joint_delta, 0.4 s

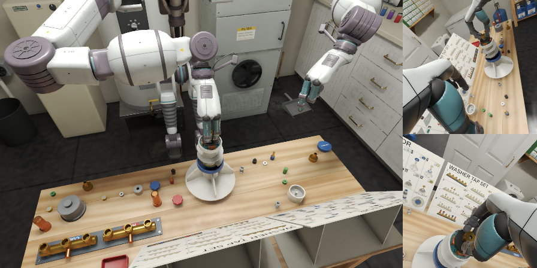R joints 83 32 -89 124 40 -99 101, 556 7 292, 0 2 -100, 98 -22 0, 20, tips 22 38 153, 34 77 155, 9 80 154. L joints 57 81 -54 116 101 -56 -31, 527 361 330, 0 0 -100, -53 85 0, 56, tips 21 -6 153, 21 -110 155, 9 -54 92. Torso joints 565. Camera 1079 -138 835, -68 15 -72, 23 97 -2

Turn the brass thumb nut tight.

R502496497498502493497485t501514496i499494498m499492497 L500500500500501501499499t500500500i500500500m500500500
